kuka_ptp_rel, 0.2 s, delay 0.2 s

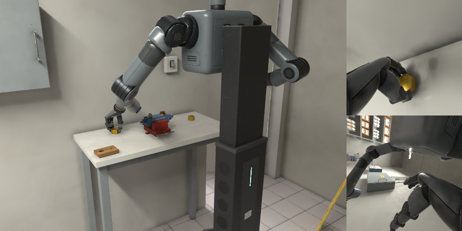R joints -58 13 -2 135 -53 71 20, 276 -130 1229, 83 54 -12, -34 66 67, 96, tips 17 -13 122, 29 106 123, 6 107 125, -18 107 121. L joints 22 37 -54 78 4 -52 80, 592 237 871, 0 -1 -100, -94 -33 1, 42, tips 16 -17 124, 26 -76 125, 6 -75 125, -13 -40 65. Torso joints 863. Base. Camera -834 924 1420, 76 -59 -29, -62 -79 -1

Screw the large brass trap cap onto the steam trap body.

R: PTP_REL {A1 -0.14, A2 -0.02, A3 0.01, A4 0.04, A5 0.04, A6 0.11, A7 -0.10}
L: PTP_REL {A1 -0.26, A2 1.16, A3 0.80, A4 3.43, A5 0.78, A6 -2.40, A7 -0.74}
L: GRIP(25.9)
L: SET_thumb({thumb_x 0.0, thumb_y 0.0, thumb_z 0.3})
L: SET_index({index_x -0.5, index_y 2.0, index_z -0.5})
L: SET_middle({middle_x 0.0, middle_y 1.6, middle_z -0.2})
L: SET_ring({ring_x 0.0, ring_y 0.0, ring_z -1.0})
